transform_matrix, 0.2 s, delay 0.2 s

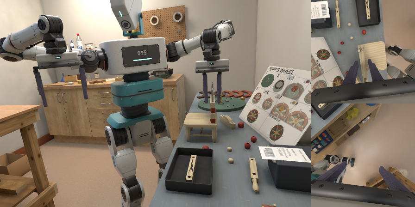R 285 -389 246, 0 0 -100, 0 -100 0, 128. L 465 157 166, 4 -4 -100, -69 -72 0, 39. Base. Camera 1090 -437 392, -86 44 -25, 48 87 -9
right matrix: 1.000 0.001 0.001 0.285 0.001 -1.000 -0.001 -0.389 0.001 0.001 -1.000 0.246; gripper: 0.128
left matrix: 0.720 -0.693 0.040 0.465 -0.691 -0.721 -0.038 0.157 0.055 0.000 -0.998 0.166; gripper: 0.039
base: 0.000 0.000 0.000

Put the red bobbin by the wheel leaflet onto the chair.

left matrix: 0.720 -0.692 0.040 0.466 -0.691 -0.721 -0.038 0.157 0.055 0.000 -0.998 0.236
